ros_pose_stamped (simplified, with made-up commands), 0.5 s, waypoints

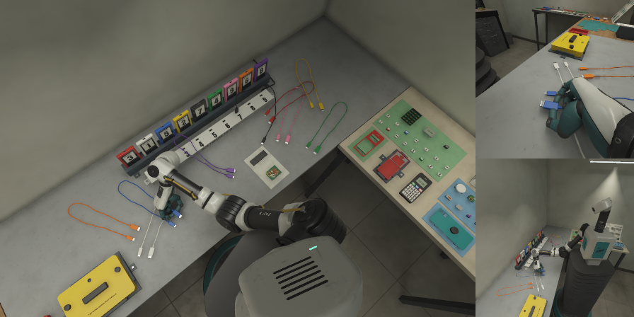R 427 -23 12, -52 7 -85, 13 99 0, 5, tips 19 32 107, 19 59 109, 7 44 65, -9 41 58, -21 41 52. Base. Camera 104 18 1143, 22 -31 -93, -81 -59 1
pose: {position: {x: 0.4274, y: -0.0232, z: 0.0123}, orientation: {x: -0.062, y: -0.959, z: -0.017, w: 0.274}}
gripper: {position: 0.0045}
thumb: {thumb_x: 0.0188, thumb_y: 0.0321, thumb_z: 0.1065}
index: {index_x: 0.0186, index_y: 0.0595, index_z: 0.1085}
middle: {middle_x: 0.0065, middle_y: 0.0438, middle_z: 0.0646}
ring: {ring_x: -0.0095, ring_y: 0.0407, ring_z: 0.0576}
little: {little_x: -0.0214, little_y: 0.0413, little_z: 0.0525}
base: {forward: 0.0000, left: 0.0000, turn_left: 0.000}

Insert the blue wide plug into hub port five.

pose: {position: {x: 0.4439, y: -0.0211, z: 0.0355}, orientation: {x: -0.062, y: -0.959, z: -0.017, w: 0.275}}
gripper: {position: 0.0000}
thumb: {thumb_x: 0.0188, thumb_y: 0.0421, thumb_z: 0.1015}
index: {index_x: 0.0204, index_y: 0.0485, index_z: 0.1029}
middle: {middle_x: 0.0065, middle_y: 0.0448, middle_z: 0.0629}
ring: {ring_x: -0.0104, ring_y: 0.0415, ring_z: 0.0567}
little: {little_x: -0.0214, little_y: 0.0422, little_z: 0.0506}
